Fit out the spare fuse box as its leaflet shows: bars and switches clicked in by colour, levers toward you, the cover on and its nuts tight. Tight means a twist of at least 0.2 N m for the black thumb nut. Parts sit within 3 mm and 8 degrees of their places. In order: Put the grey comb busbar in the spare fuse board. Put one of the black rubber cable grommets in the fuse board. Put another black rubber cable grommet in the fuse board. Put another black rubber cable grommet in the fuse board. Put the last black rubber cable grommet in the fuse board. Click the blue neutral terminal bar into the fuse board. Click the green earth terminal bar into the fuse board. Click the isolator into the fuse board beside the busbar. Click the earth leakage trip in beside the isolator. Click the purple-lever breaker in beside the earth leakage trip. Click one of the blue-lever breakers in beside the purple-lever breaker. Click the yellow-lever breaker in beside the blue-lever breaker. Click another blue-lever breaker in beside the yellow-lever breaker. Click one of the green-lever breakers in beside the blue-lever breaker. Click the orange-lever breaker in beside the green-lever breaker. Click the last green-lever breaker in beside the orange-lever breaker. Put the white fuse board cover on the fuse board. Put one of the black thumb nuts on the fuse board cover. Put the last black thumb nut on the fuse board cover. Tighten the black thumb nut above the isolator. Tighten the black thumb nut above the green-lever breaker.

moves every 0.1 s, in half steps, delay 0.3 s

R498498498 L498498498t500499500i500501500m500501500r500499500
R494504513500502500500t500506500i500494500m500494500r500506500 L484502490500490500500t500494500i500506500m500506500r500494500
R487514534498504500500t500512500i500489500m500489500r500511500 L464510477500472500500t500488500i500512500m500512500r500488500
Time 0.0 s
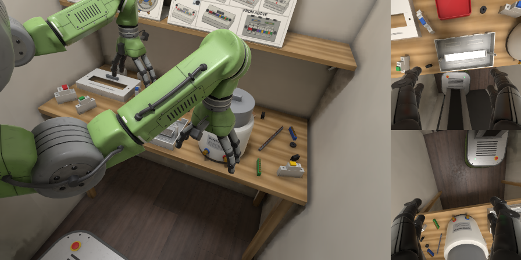C543 R518608347500600500412500548126t518426647i518574647m482574647r482426647e457573308 L456608428500600500588500452126t518574647i518426647m482426647r482574647e397561380

R478528562498506500500t500511500i500489500m500489500r500511500 L438520458500450500500t500489500i500512500m500512500r500488500
R470538585498508500500t500509499i500490499m500490499r500511499e515518532 L418524445500432498500t500491500i500511500m500511500r500489500
R457542597498508500500t500506500i500489500m500489500r500511500e509512535 L404530433500420498500t500494500i500511500m500511500r500489500e455530464
R443538601498510498500t500505500i500489500m500489500r500511500 L397532430500414500500t500495500i500511500m500511500r500489500
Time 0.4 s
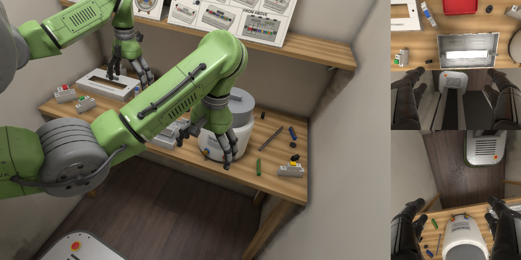C543 R516611354499600499413500550111t518437647i518564647m482564647r482436647e459575311 L449610424500600500595500469110t518563647i518437647m482437647r482563647e391565376

R425530587498510498500t500506500i500488500m500488500r500512500e490500528 L395532428500412500500t500495500i500511500m500511500r500489500
R405518568498510498500t500507500i500489500m500489500r500511500e475492512 L395532428498410500500t500493500i500511500m500511500r500489500e413548427
R387508532497510496500t500508500i500489500m500489500r500511500 L397532430496408503500t500492500i500511500m500511500r500489500
R382504494499510494500t500508500i500488500m500488500r500512500e474506486 L399534429496408503500t500491500i500512500m500512500r500488500e419532425
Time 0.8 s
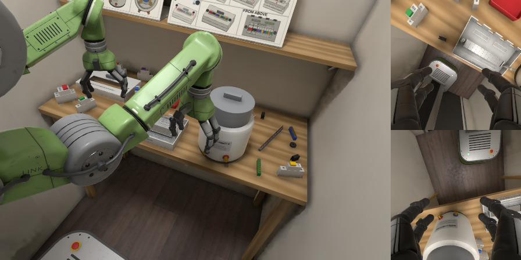C543 R505619373499600495417502556091t518444647i518551647m482551647r482449647e459577318 L429616411502600501596498527090t518556647i518450647m482450647r482550647e373575360

R388502461501508496500t500508500i500488500m500488500r500512500 L401530429498408502500t500491500i500512500m500512500r500488500
R396506434506508499500t500509500i500488500m500488500r500512500 L401532429498408502500t500491500i500512500m500512500r500488500
R407508416506506501500t500509500i500488500m500488500r500512500 L401532429496408503500t500492500i500512500m500512500r500488500
R419508412506504503500t500510500i500488500m500488500r500512500 L399532429496408503500t500490500i500513500m500513500r500488500
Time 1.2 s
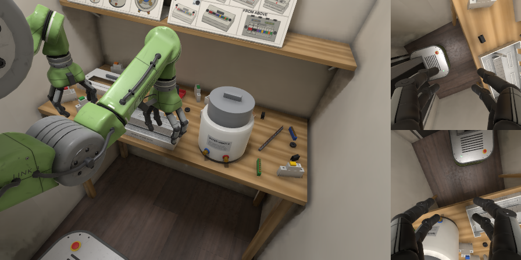C543 R483620375503600493421506561067t518454647i518537647m482537647r482463647e450578311 L409622397502600501560498580066t518546647i518463647m482463647r482537647e355582344

R433508423505502505500t500512500i500487500m500487500r500512500 L401532431498412502500t500488500i500506500m500506500r500494500
R451506440505502505500t500512500i500494500m500494500r500506500 L404532433498414502500t500488500i500506500m500506500r500494500
R471504464t500512500i500495500m500495500r500505500 L417526443498428502500t500487500
Rt500509500r500501500 L437520456496446503500t500495499i500510498m500510498r500490498
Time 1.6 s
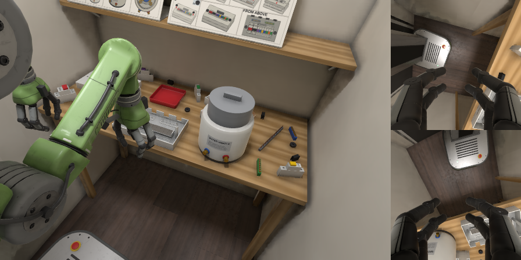C543 R465622359502600499423502564041t518466647i518523647m482523647r482477647e442582289 L388628382501600501499499600041t518534647i518476647m482476647r482524647e340586326

Rt500509497i500484494m500484494r500516494 L462514473498466502500t500485494i500525490m500525490r500475490
Rt500502500i500499500m500499500r500501500 Lt500497499i500503499m500503499r500497499
Rt500505499i500494498m500494498r500506498 Lt500499501i500493502m500493502r500507502
R500500500t500514495i500484493m500484493r500516493
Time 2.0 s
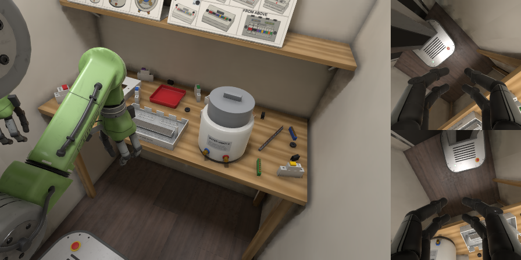C543 R461622354501600500423500564021t518479646i518517646m482517646r482483646e441583284 L375632373501600500460500592018t518521645i518487645m482487645r482513645e334584309

Rt500501500i500504501m500504501r500496501
Rt500497502r500492503 B502497501
B506490503
Rm500506502 B511480506
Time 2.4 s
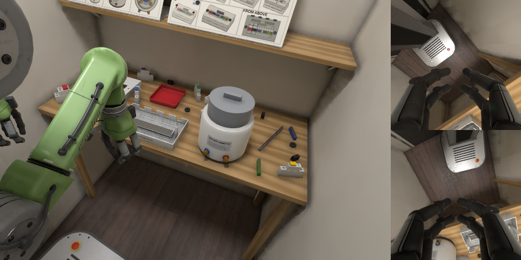C543 R462622354500600500423500564000t518489643i518505642m482507643r482493643e441582284 L375633373500600500459500591023t518520646i518481646m482481646r482519646e334584309

B517470508
B522461511
B527453513
B531447515
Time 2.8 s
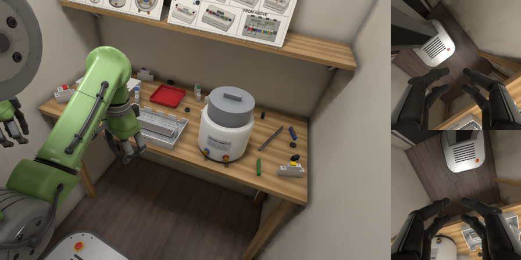C543 R468622355501600500422501563019t518482647i518517646m482518647r482482647e449582285 L381633372501600500457500590024t518520647i518480647m482480647r482520647e342584309

B534443516
B535441517
B535440517
B534441517
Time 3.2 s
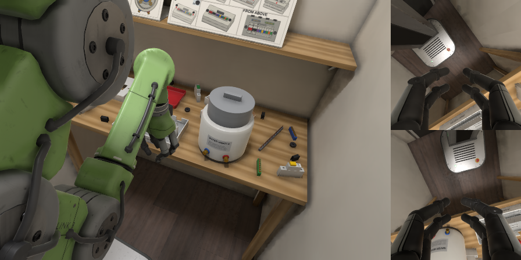C543 R491622359500600500420500560019t518482647i518517646m482518647r482482647e474582288 L404632373500600500454500589024t518520647i518480647m482480647r482520647e366584307

B532444516
B530448515
B526454513
B522462511
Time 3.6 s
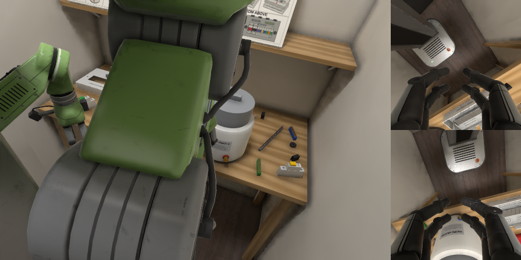C543 R517623365500600500417500556019t518482647i518517646m482518647r482482647e503582293 L429633374500600500449500586024t518520647i518480647m482480647r482520647e394584307

B516472508
L492500499 B511482505
B505492502
hold
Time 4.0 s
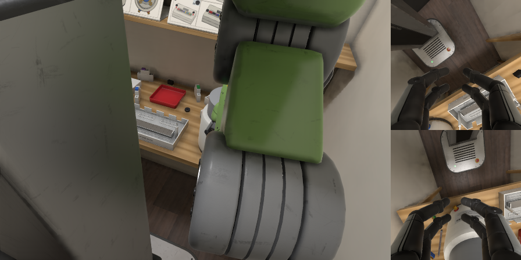C543 R535623370500600500415500553019t518482647i518517646m482518647r482482647e523582297 L446632376500600500447500585024t518520647i518480647m482480647r482520647e413584308

hold
hold
hold
hold
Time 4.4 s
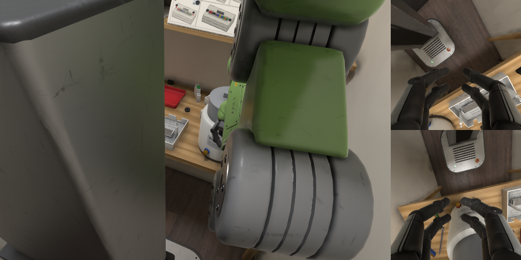C543 R536622370500600500415500553019t518482647i518517646m482518647r482482647e525582298 L447633377500600500446500584024t518520647i518480647m482480647r482520647e416584308

R528510498489496495500
R550522495478492489500
R576534491467488482500
R594540493463484481500
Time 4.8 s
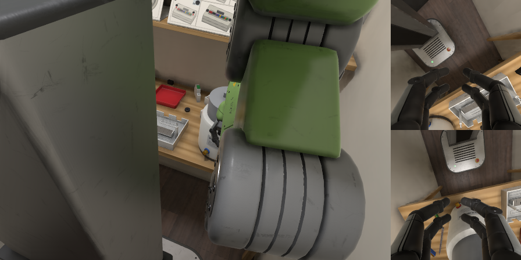C543 R537623370501600497415503552019t518482647i518517646m482518647r482482647e525582299 L447632377500600500446500584024t518520647i518480647m482480647r482520647e416584308

R609546501461486481500
R613548512467492482500
R610548533480500489500
R602546552495508493500
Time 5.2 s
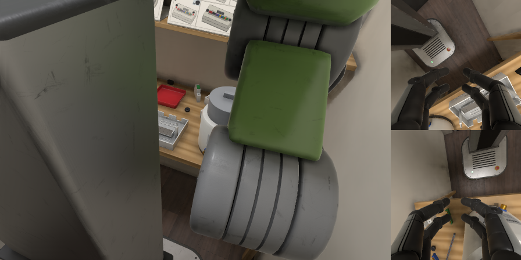C543 R556631368514595473412524540019t518482647i518517646m482518647r482482647e526578311 L447632377500600500446500584024t518520647i518480647m482480647r482520647e416584308

R591544572510514497500
R577542586520516499500
R564538598529518502500
R555534603531518506500
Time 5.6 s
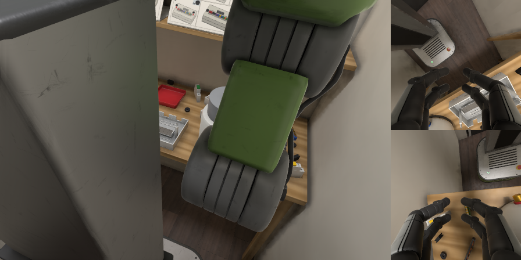C543 R577641377516592465415531542019t518482647i518517646m482518647r482482647e534583330 L447632377500600500446500584024t518520647i518480647m482480647r482520647e416584308

R548530608531518508500
R544526609531516508500
R536522598527514508500
R528518585523512507500
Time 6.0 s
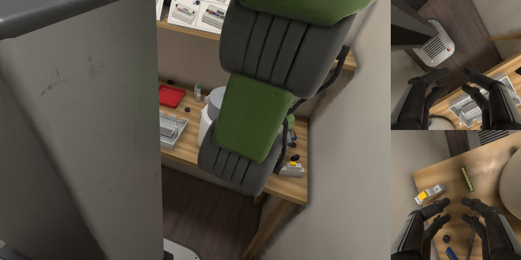C543 R589649398509598480420519557019t518482647i518517646m482518647r482482647e544587345 L447632377500600500446500584024t518520647i518480647m482480647r482520647e416584308

R520516568519508505500
R516516554517506506500
R511518537513506504500
R506518525
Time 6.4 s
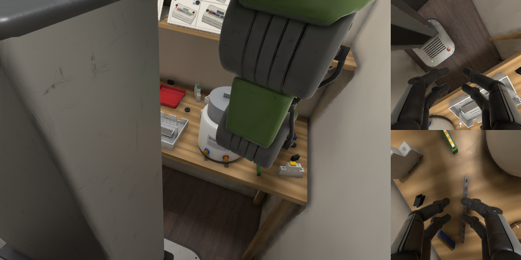C543 R595654417502600494425506566019t518482647i518517646m482518647r482482647e553585356 L447633377500600500446500584024t518520647i518480647m482480647r482520647e416584308

R502512514
R501506508504500499500
hold
hold
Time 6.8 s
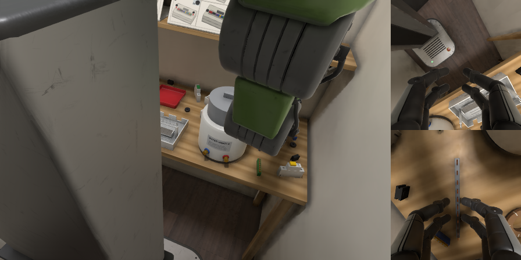C543 R597657423500600499426501568019t518482647i518517646m482518647r482482647e556584360 L447633377500600500446500584024t518520647i518480647m482480647r482520647e416584308

hold
hold
hold
hold
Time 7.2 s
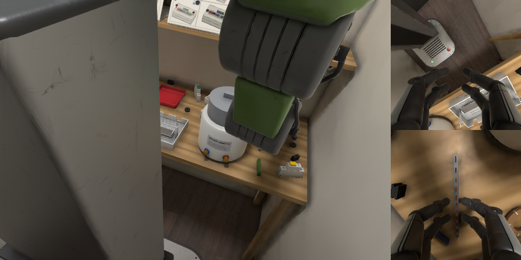C543 R597658423500600500426500568019t518482647i518517646m482518647r482482647e556584359 L447633377500600500446500584024t518520647i518480647m482480647r482520647e416584308

R498496498
hold
R498498498
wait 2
R498508498
R495518497500502500500
R495518497
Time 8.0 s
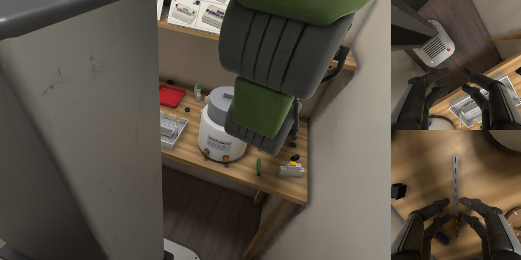C543 R597658423500600500426500568019t518482647i518517646m482518647r482482647e556584359 L447633377500600500446500584024t518520647i518480647m482480647r482520647e416584308

R498508498
R498500500502500500500
hold
R500498498
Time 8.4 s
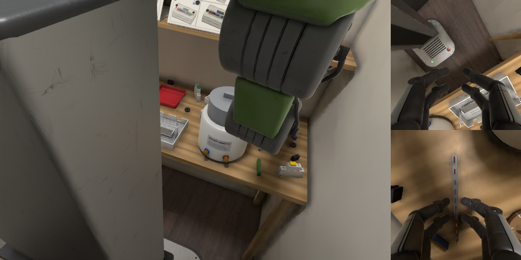C543 R596661423500600500427500568019t518482647i518517646m482518647r482482647e555585359 L447633377500600500446500584024t518520647i518480647m482480647r482520647e416584308

hold
R500500498
hold
Rt500505500i500496500m500495500r500505500
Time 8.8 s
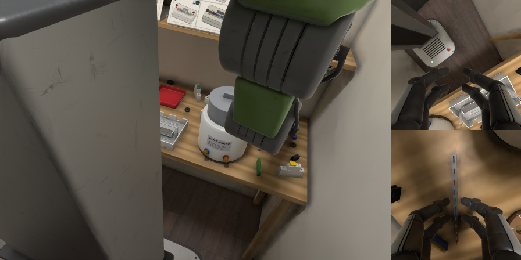C543 R596661423500600500427500568019t518482647i518517646m482518647r482482647e555585359 L447633377500600500446500584024t518520647i518480647m482480647r482520647e416584308

hold
Rt500505500i500496500m500495500r500505500
Rt500505500i500496500m500495500r500505500
Rt500505500i500496500m500495500r500505500
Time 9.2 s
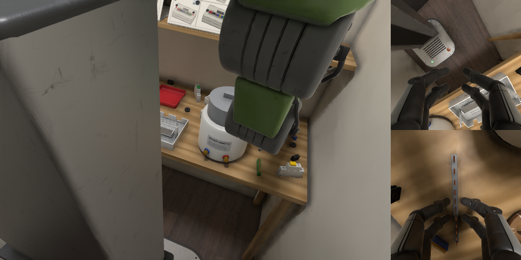C543 R596661423500600500427500568013t518486647i518515646m482515647r482485647e555585359 L447633377500600500446500584024t518520647i518480647m482480647r482520647e416584308

Rt500505500i500496500m500495500r500505500
Rt500505500i500496500m500494500r500506500
Rt500505500i500496501m500494500r500505500
Rt500501499i500496500m500498499
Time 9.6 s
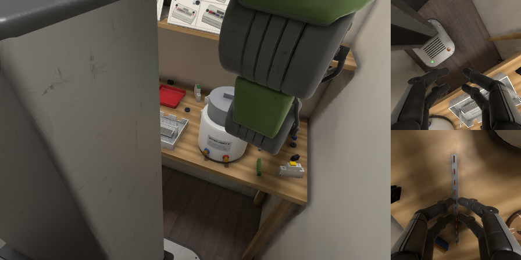C543 R596661423500600500427500568003t518491647i518511646m482510647r482491647e555585359 L447633377500600500446500584024t518520647i518480647m482480647r482520647e416584308

Rt500500499i500498500m500499499r500501499
Rt500510495i500488494m500485493r500514493
Rt500519491i500477487m500474486r500525486
Rt500524487i500469480m500466479r500533479
hold
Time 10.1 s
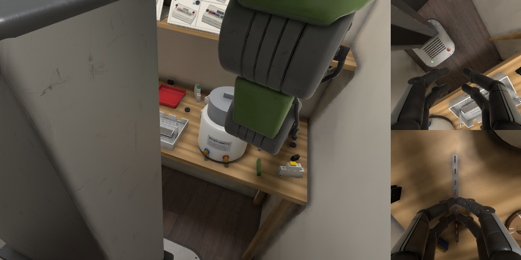C543 R596661423500600500427500568000t518493647i518508647m482508647r482493647e555585359 L447633377500600500446500584024t518520647i518480647m482480647r482520647e416584308

hold
Rm500467479
hold
hold
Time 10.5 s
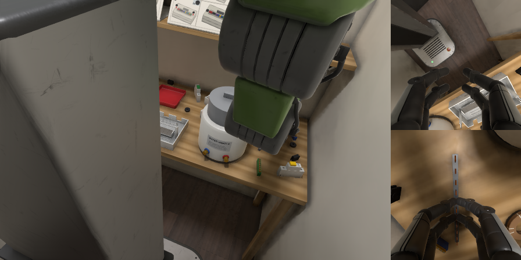C543 R596661423500600501427500568000t518495646i518507646m482507647r482494647e555585359 L447633377500600500446500584024t518520647i518480647m482480647r482520647e416584308

hold
R497484496
R495470493500498498500
R491460481499496496500
R483460468497494492500
R472458447494490489500
R460456429494484483500
R451456410491480479500
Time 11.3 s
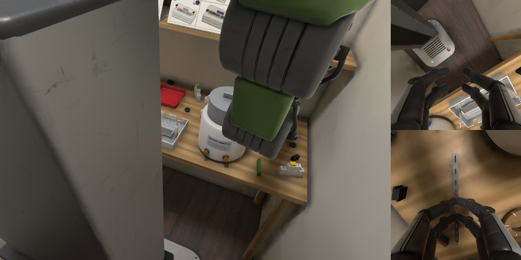C543 R595655421502600500426501567000t518495646i518507646m482507647r482494647e552587354 L447633377500600500446500584024t518520647i518480647m482480647r482520647e416584308

R443458399489476477500
R441464395487476480500
R439468395485474480500
R437470396483474480500
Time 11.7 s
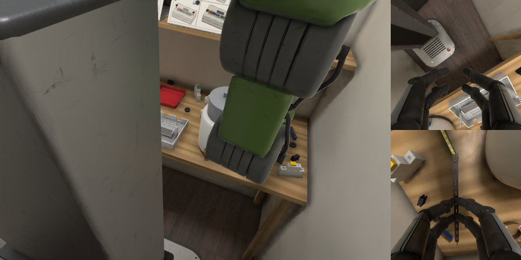C543 R587646405515599497419514558000t518495646i518507646m482507647r482494647e539592337 L447633377500600500446500584024t518520647i518480647m482480647r482520647e416584308

R435472398481472482500
R431476401482470484500t500521488i500469479
R426478403480466489500
R416478409479464493500
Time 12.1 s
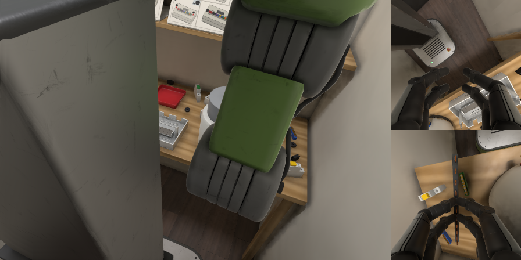C543 R575639384530595493414531540000t518495646i518508646m482507647r482494647e527591315 L447633377500600500446500584024t518520647i518480647m482480647r482520647e416584308

R412480417477460497500e518478413
R406486436476456501500e538488438
R401490455475454508500e548484469
R397496484478452513500
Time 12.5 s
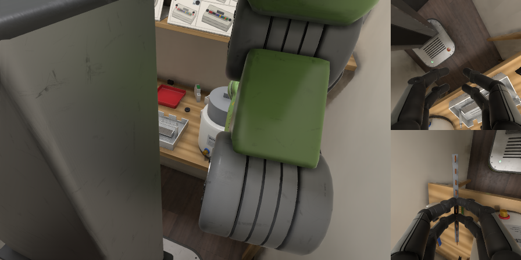C543 R559634365540591490410541513000t518495646i518507646m482507647r482494647e526586293 L447633377500600500446500584024t518520647i518480647m482480647r482520647e416584308

R394502509478450519500
R394508535481450523500
R394510553483452525500
R399514569487454526500
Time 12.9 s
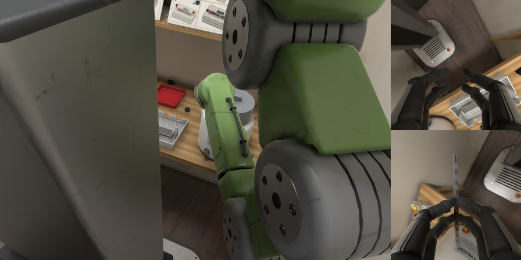C543 R539632357539592490410536477000t518495646i518507646m482507647r482494647e535583292 L447632376500600500446500584024t518520647i518480647m482480647r482520647e416584308

R404516578491458525500e469514581
R409518584495460523500
R413518585497460523500
R416520589497462523500
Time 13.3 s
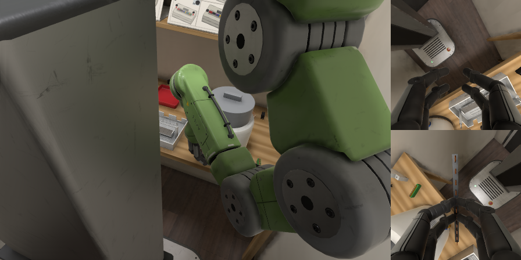C543 R518635369527596490419518445000t518495646i518507646m482507647r482494647e531585308 L447632377500600500446500584024t518520647i518480647m482480647r482520647e416584308

R418520590499464522500
R418520592501464520500
R420520592503464520500
R424520591505466520500
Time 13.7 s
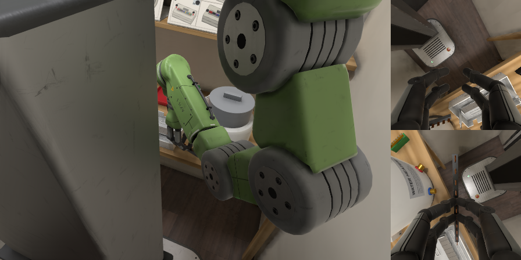C543 R500639386516598492435504424000t518495646i518507646m482507647r482494647e523588325 L447632377500600500446500584024t518520647i518480647m482480647r482520647e415584308

R429520585505470520500
R443516569504476516500
R460510548506482511500
R479504525505490507500
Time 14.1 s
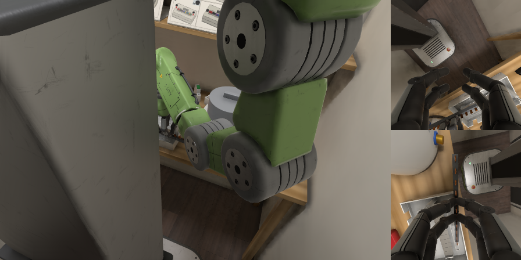C543 R483644405505600495455498411000t518495646i518507646m482507647r482494647e514589342 L447633377500600500446500584024t518520647i518480647m482480647r482520647e415584308

hold
hold
Rt500520489i500468478r500531480
hold
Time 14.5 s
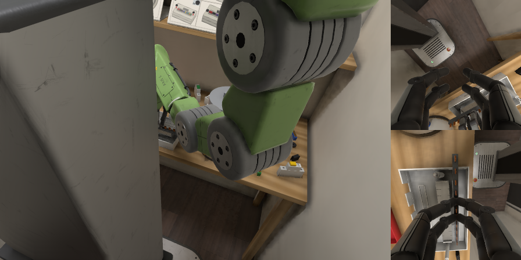C543 R476646414499600497465497406000t518495646i518507646m482507647r482494647e512588347 L447633377500600500446500584024t518520647i518480647m482480647r482520647e416584308

hold
R502500500
hold
hold
hold
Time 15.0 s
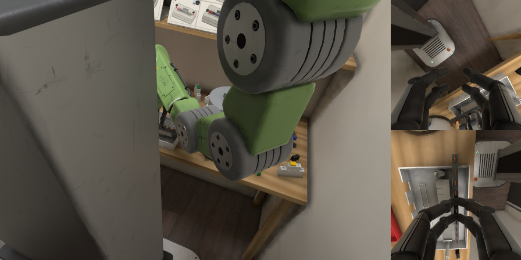C543 R476646414499600498465497406000t518495646i518507646m482507647r482494647e512589347 L447633377500600500446500584024t518520647i518480647m482480647r482520647e416584308

B500504500
B499514501
B498525501
R494500501 B498530501
B499524501
hold
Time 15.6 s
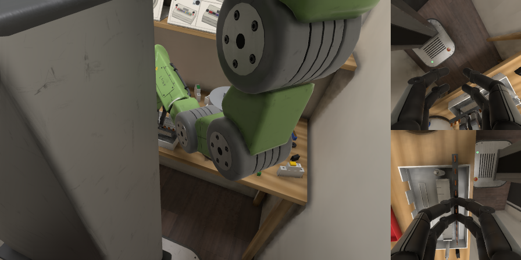C543 R474646415498600498465497406000t518495646i518507646m482507647r482494647e507589348 L445632377499600500446499584024t518520647i518480647m482480647r482520647e411584309

hold
hold
hold
hold
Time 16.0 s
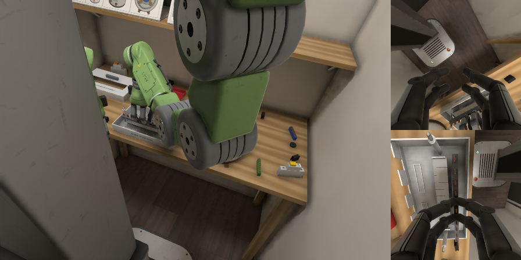C543 R463646418500600497465497406000t518495646i518507646m482507647r482494647e501589350 L433633381501600500446501584024t518520647i518480647m482480647r482520647e404584311

hold
hold
hold
hold
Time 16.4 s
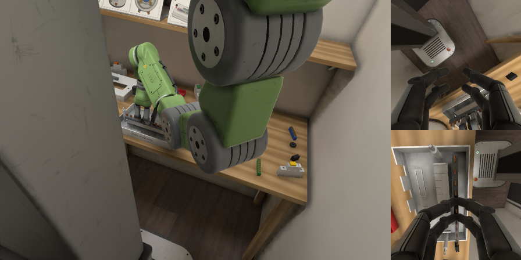C543 R467646417498600498465497406000t518495646i518507646m482507647r482494647e501589350 L437632380500600500446499584024t518520647i518480647m482480647r482520647e405584311

hold
R502518500
R496538501
R494542501
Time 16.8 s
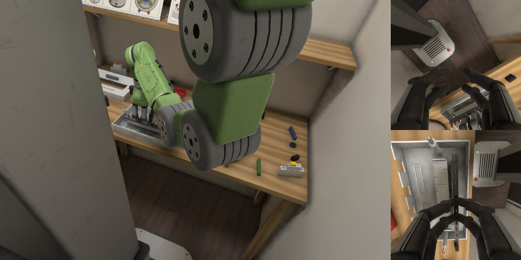C543 R465646417499600498465497406000t518495646i518507646m482507647r482494647e501589350 L436633380500600500446500584024t518520647i518480647m482480647r482520647e405584311

R496532501
R498524500
R502518498
R504510497
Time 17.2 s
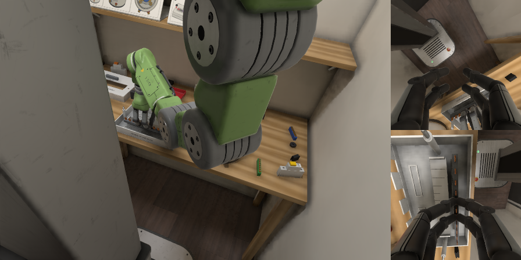C543 R465653418499600497465497406000t518495646i518507646m482507647r482494647e501590351 L436633380500600500446500584024t518520647i518480647m482480647r482520647e405584311

hold
hold
hold
hold
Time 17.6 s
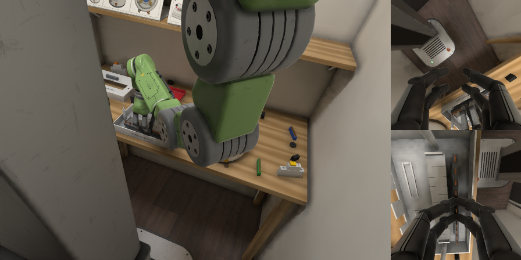C543 R465656418499600497465497406000t518495646i518507646m482507647r482494647e501591351 L436633380500600500446500584024t518520647i518480647m482480647r482520647e405584311

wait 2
R501506496
R501512496
R501514496i500467477
R502510498502498502500
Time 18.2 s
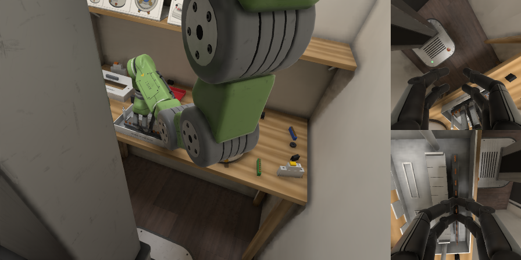C543 R465657418499600498465497406000t518495646i518507646m482507647r482494647e501591351 L436633380500600500446500584024t518520647i518480647m482480647r482520647e405584311

R502506500
hold
R500500502
R501500504
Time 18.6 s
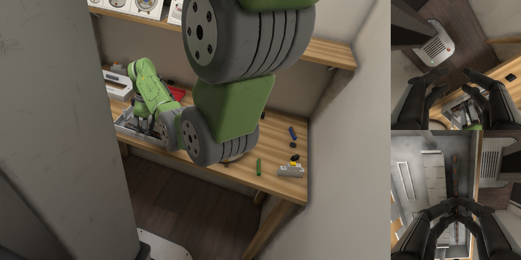C543 R465659417498600498466498406000t518495646i518507646m482507647r482494647e501592350 L436633380500600500446500584024t518520647i518480647m482480647r482520647e405584311

R501502504
R501502504
hold
R500504500
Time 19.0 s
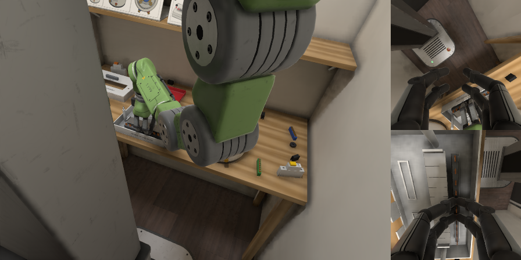C543 R465659418498600498466498406000t518495646i518507646m482507647r482494647e501592351 L436633380500600500446500584024t518520647i518480647m482480647r482520647e405584311

R501504496
R501504494
hold
hold
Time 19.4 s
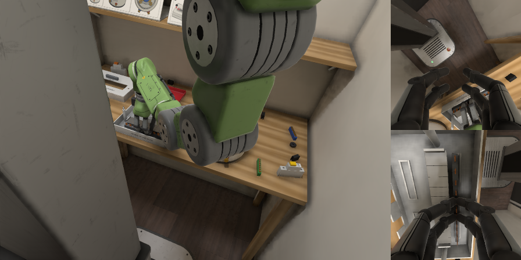C543 R465659418498600499466498406000t518495646i518507646m482507647r482494647e501592351 L436633380500600500446500584024t518520647i518480647m482480647r482520647e405584311

hold
R501498494
R501490494
R500484498
R500482500
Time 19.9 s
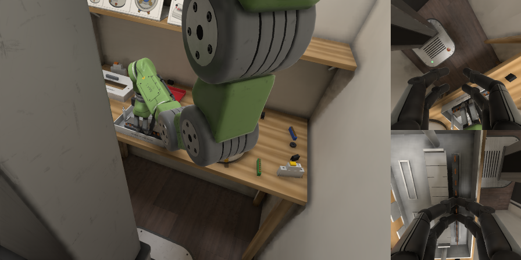C543 R465659418498600499466498406000t518495646i518507646m482507647r482494647e501592350 L436633380500600500446500584024t518520647i518480647m482480647r482520647e405584311

hold
R502494498
hold
hold
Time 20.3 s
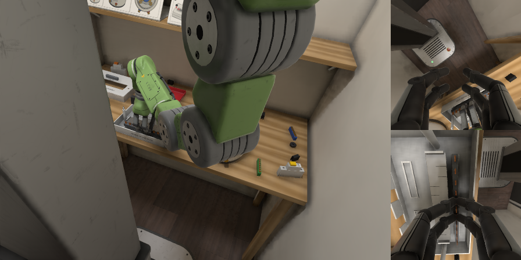C543 R464656418498600498466498406000t518495646i518507646m482507647r482494647e501592350 L436633380500600500446500584024t518520647i518480647m482480647r482520647e405584311

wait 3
R502506498498502500500
R502512498t500519490i500467476
R502514498
R502510498
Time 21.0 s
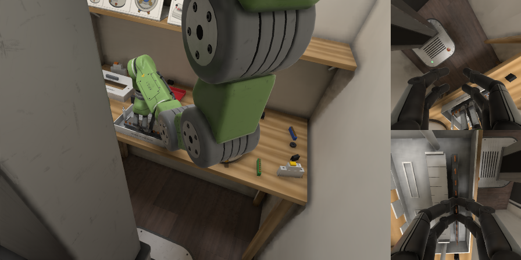C543 R465657418498600498466497406000t518495646i518507646m482507647r482494647e501592350 L436633380500600500446500584024t518520647i518480647m482480647r482520647e405584311

hold
R500502500
R500502502
R501500504
